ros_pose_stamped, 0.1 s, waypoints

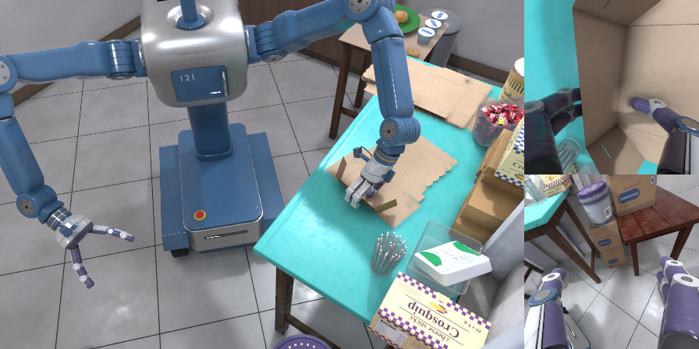R 590 -300 677, 59 65 -48, 63 -74 -24, 126, tips 0 -75 146, 12 74 147, -12 74 147. L 556 385 715, 15 -29 -95, -44 84 -32, 49, tips 0 34 132, 12 -32 133, -12 -32 134. Camera 1124 27 1618, -61 9 -78, 17 98 -2
right_pose: {position: {x: 0.5896, y: -0.3001, z: 0.6771}, orientation: {x: -0.826, y: -0.238, z: -0.434, w: 0.268}}
right_gripper: {position: 0.1261}
right_thumb: {thumb_x: 0.0000, thumb_y: -0.0749, thumb_z: 0.1456}
right_index: {index_x: 0.0115, index_y: 0.0736, index_z: 0.1467}
right_middle: {middle_x: -0.0115, middle_y: 0.0736, middle_z: 0.1467}
left_pose: {position: {x: 0.5556, y: 0.3855, z: 0.7152}, orientation: {x: -0.237, y: 0.957, z: -0.160, w: 0.038}}
left_gripper: {position: 0.0488}
left_thumb: {thumb_x: 0.0000, thumb_y: 0.0336, thumb_z: 0.1325}
left_index: {index_x: 0.0115, index_y: -0.0320, index_z: 0.1334}
left_middle: {middle_x: -0.0115, middle_y: -0.0325, middle_z: 0.1335}

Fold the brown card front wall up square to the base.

right_pose: {position: {x: 0.5901, y: -0.2997, z: 0.6773}, orientation: {x: -0.826, y: -0.240, z: -0.435, w: 0.268}}
left_pose: {position: {x: 0.5551, y: 0.3876, z: 0.7076}, orientation: {x: -0.238, y: 0.959, z: -0.153, w: 0.037}}
left_gripper: {position: 0.0429}
left_thumb: {thumb_x: 0.0000, thumb_y: 0.0311, thumb_z: 0.1297}
left_index: {index_x: 0.0115, index_y: -0.0291, index_z: 0.1307}
left_middle: {middle_x: -0.0115, middle_y: -0.0286, middle_z: 0.1308}
